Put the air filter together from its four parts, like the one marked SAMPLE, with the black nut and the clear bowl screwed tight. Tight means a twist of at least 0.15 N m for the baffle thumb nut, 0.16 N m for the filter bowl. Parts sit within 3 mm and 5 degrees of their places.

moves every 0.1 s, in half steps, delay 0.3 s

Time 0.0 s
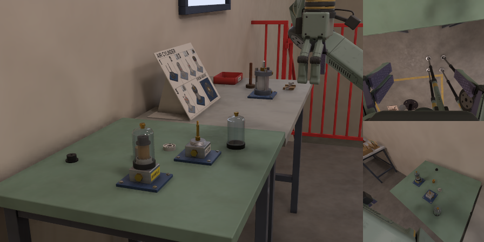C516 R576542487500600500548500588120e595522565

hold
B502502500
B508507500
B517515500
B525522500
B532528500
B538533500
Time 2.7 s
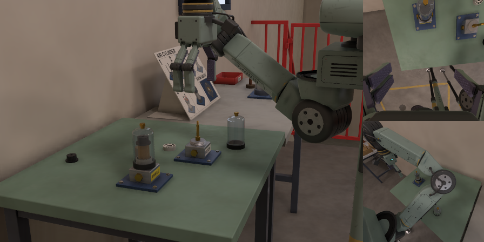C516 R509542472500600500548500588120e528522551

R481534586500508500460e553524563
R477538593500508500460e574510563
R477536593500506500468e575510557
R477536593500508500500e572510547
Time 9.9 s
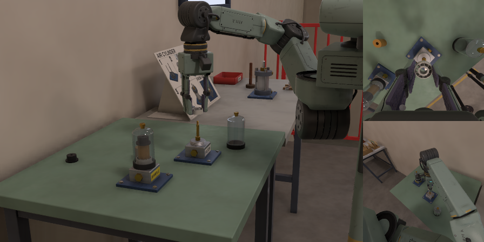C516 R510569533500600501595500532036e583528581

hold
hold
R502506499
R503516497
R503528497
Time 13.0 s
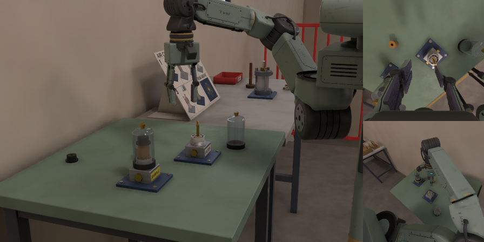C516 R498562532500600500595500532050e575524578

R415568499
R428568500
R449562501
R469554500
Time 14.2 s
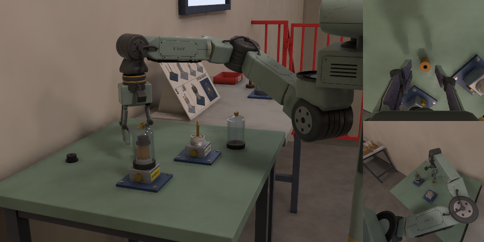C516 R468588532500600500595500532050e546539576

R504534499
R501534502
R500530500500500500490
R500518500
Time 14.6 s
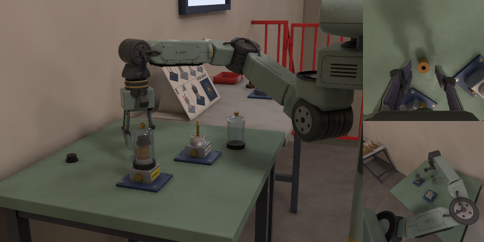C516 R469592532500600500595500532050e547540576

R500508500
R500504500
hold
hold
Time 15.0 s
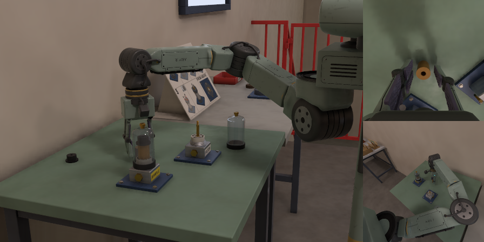C516 R469597532500600500595500532042e547543577

R500500500500500500479
hold
hold
hold
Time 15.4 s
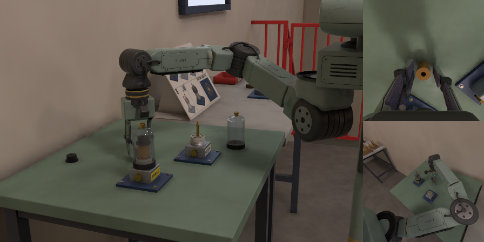C516 R469598532500600500595500532040e547543577

hold
hold
R500500500500502500492
hold
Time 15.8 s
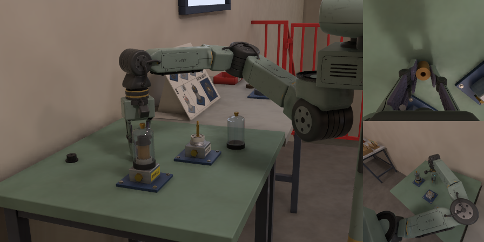C516 R469598532500600500595500532027e547543578

hold
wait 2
R502482499
R504464501
R513444501
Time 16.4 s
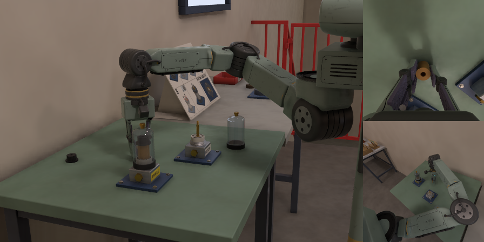C516 R469598532500600500595500531026e547543578

R523432500
R539428500
R556432500
R571436502
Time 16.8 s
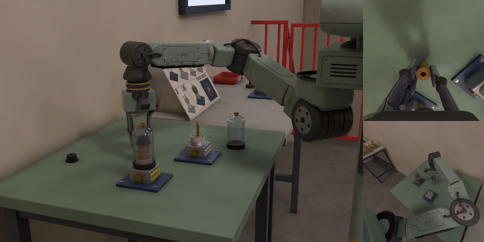C516 R471591532500600500595500531026e548540577

R577446501
R581452502
R583454501
R585460501
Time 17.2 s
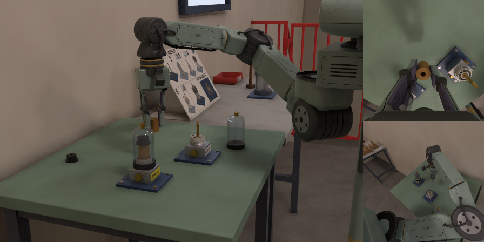C516 R480577532499600500595501531026e558533578

R579472500
R562492500
R543510499e537506507
R523516500e520506505
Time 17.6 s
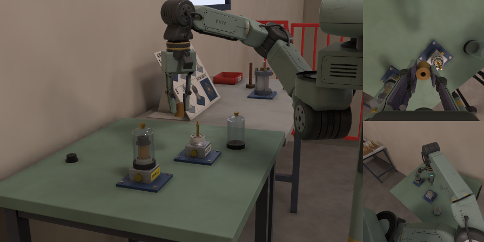C516 R500566532499600501595501531026e573530581

R508512500e507504502
R500506500e501504502
R500502500e500502500
R500500500
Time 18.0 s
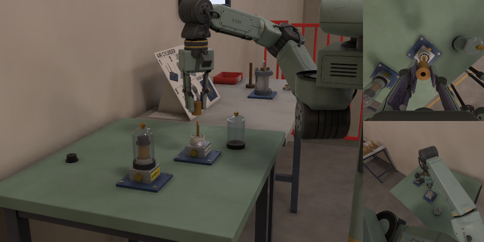C516 R510566532500600501595500531026e581531582

hold
R500502500
R502512499
R502524499
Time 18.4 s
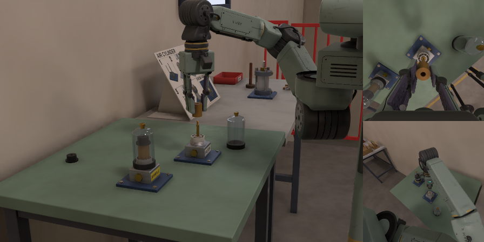C516 R510567532500600500595500531026e581532582

R500540500
R500550500
R500550500
R500540500
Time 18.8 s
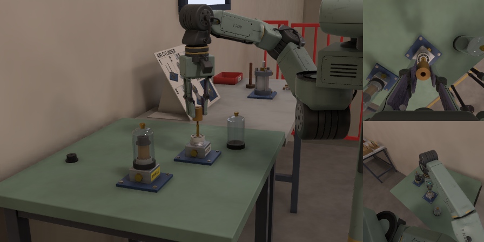C516 R510571532500600500595500531026e581533583

R500524500
R500512500500500500515
hold
hold
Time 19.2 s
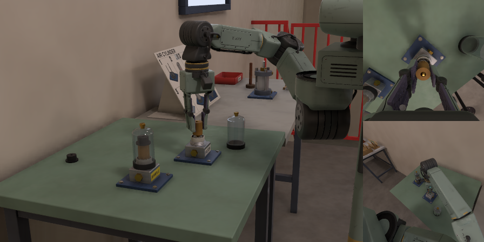C516 R510580532500600500595500531026e582538585

hold
hold
hold
hold
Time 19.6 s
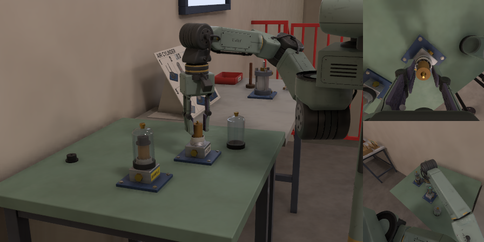C516 R510582532500600500595500531040e582539585

hold
R500486500
R500472500
R500458500
R500450500e502474491
R502458499e502476491
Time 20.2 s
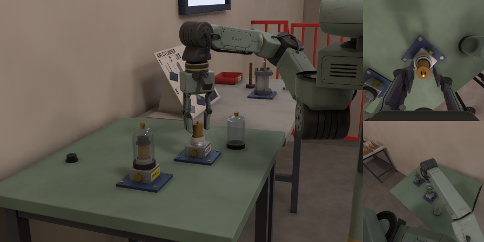C516 R510580532500600500595500531041e582538585

R500472500e500486494
R500486500
hold
R500500500
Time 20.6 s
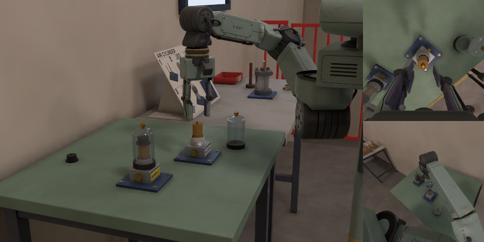C516 R511571532500600500595500531041e582533583

hold
B500500499
B499505491
B499515478
B499524466
B499529459
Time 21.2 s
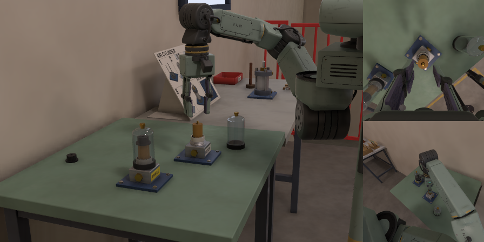C516 R511570532500600500595500531041e582533583

B499528459
B499522468
B499513481
hold
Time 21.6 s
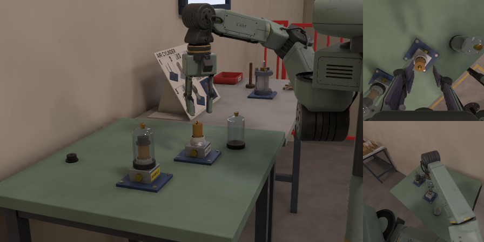C516 R512570535500600500597500524041e588533579

hold
hold
hold
hold
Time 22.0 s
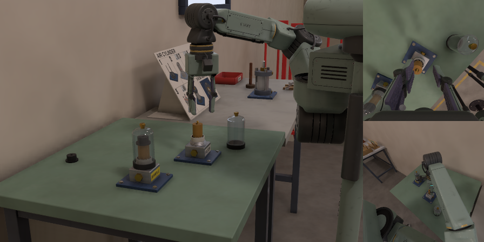C516 R514569537500600500599500515041e592533576

hold
R496482500500494500509
R484466498500486500500
R455468496500480500500
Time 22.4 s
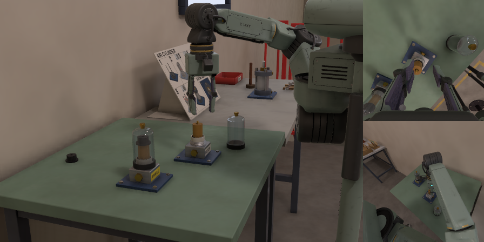C516 R514570538500600500599500516041e592533576

R429482496500474500500
R408502494500472500500
R398518492500470500500
R394526492501470502500
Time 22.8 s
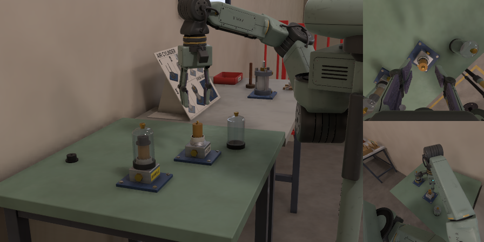C516 R507564537500600500596500527050e586531576

R396530493501472502500
R394532492501470502500
R392532492501470502500
R392530492501470502500
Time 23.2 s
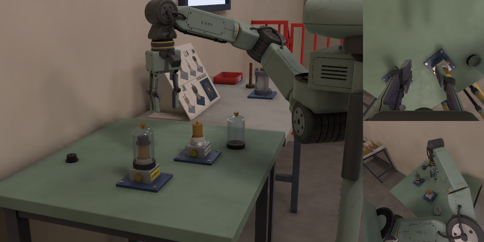C516 R485567535501600500588499548050e565532574

R395530493501470502500
R395530493502472504500
R395530493502472504500
R394532492499470503500
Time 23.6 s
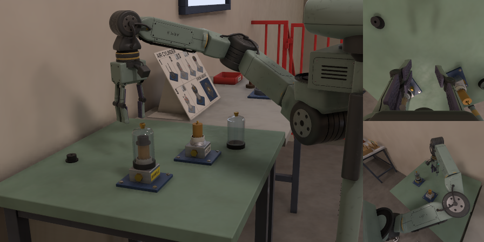C516 R462574533502600500575499567050e543537568

R394534492499470503500
R401538493502470504500
R410544493502470504500
R436546497502478504500
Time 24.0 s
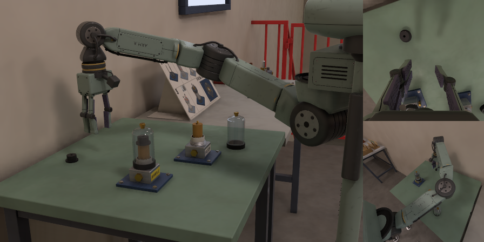C516 R439580532502600499558500581050e525542557

R459544500502484504500
R481530502
R494516501
R498508501
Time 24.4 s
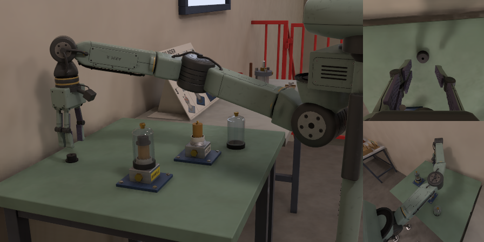C516 R423589530501600500542500591050e510547542

hold
hold
hold
R499512503
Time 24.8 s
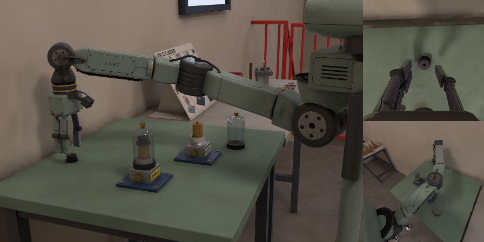C516 R421593530500600500540500592050e509549541

R498524505
R500530504
R501526502500500500489
R500518500
R498510501
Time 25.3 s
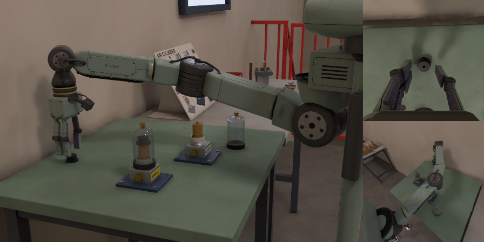C516 R421594531500600500540500592050e509551542

R500504500
hold
hold
R500500500500500500479
